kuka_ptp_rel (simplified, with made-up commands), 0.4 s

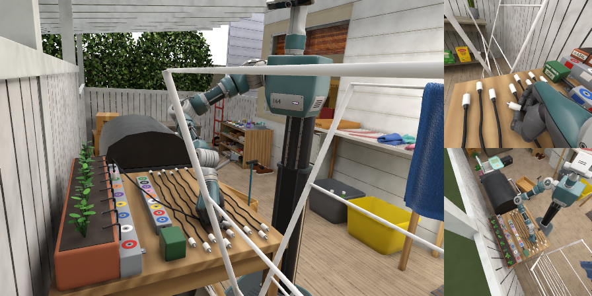R joints 50 38 -89 97 41 -27 60, 473 48 -2, -19 44 -88, 91 41 0, 3, tips 18 35 107, 18 63 106, 7 43 75, -10 40 66, -21 39 60. Torso joints 810. Base. Camera 1053 484 421, -76 -61 -25, -64 77 6

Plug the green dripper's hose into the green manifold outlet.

PTP_REL {A1 -0.04, A2 0.07, A3 0.02, A4 0.10, A5 -0.09, A6 -0.01, A7 0.05}
GRIP(0.0)
SET_thumb({thumb_x 2.0, thumb_y 12.9, thumb_z -7.2})
SET_index({index_x 2.2, index_y -13.4, index_z -6.6})
SET_middle({middle_x 0.0, middle_y 0.2, middle_z -4.1})
SET_ring({ring_x 0.0, ring_y -0.2, ring_z -2.8})
SET_little({little_x 0.2, little_y 0.0, little_z -2.5})
